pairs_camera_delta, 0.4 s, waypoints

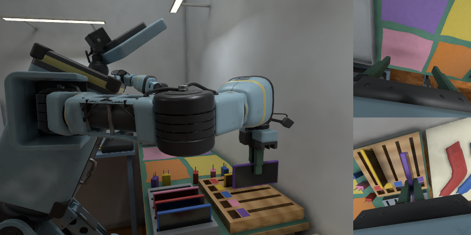R 228 148 564, 3 99 14, 22 13 -97, 10. L -84 39 1168, 3 99 14, 20 13 -97, 110. Base. Camera 1176, -3 -99 -13

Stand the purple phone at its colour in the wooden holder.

R: position x=+38 y=+14 z=-9 rotation rx=-0.1 ry=+0.1 rz=-0.4 grip=-3 | L: position x=+0 y=+0 z=+0 | base forward=+0 left=+0 turn_left=+0.0
